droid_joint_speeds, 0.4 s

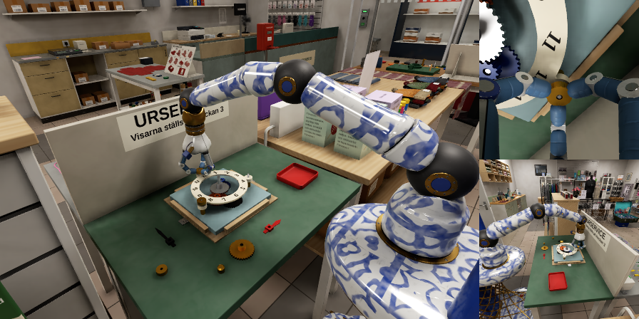R joints -13 60 0 52 0 68 8, 668 147 64, 1 0 -100, 99 10 1, 20, tips 0 -18 132, 15 10 132, -16 8 132. Torso joints 524. Base. Camera 11 580 549, 63 -60 -49, -70 -72 -2

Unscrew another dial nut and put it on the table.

[0.16, 0.03, 0.38, -0.03, -0.36, 0.04, -1.87, 0.97, 0.000, 0.000, 0.000, 0.000, 0.000, 0.000, 0.000, 0.000, 0.000, 0.000, 0.000, 0.000, 0.000]
